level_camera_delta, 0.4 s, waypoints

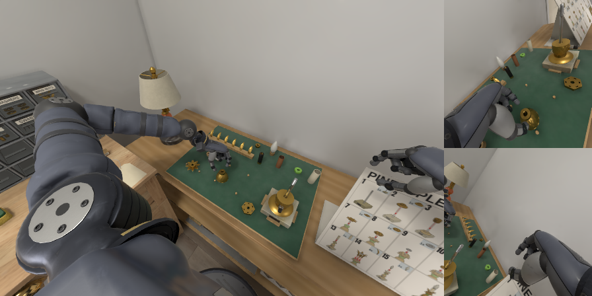R 363 293 214, -6 87 50, -9 -50 86, 16, tips 15 25 124, 15 69 125, 6 43 75, -10 40 66, -21 39 60. L -4 529 416, 10 97 -24, -92 0 -40, 26, tips 15 -19 124, 15 -75 125, 7 -43 74, -10 -40 66, -22 -39 59. Base. Camera 613, 0 71 70, 100 0 0

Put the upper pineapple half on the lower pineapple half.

R500500500500500500501i500500500m500500500r500500500l500500500 L503522494500500500492t500497500i501503500m500500500r500500501l501500500
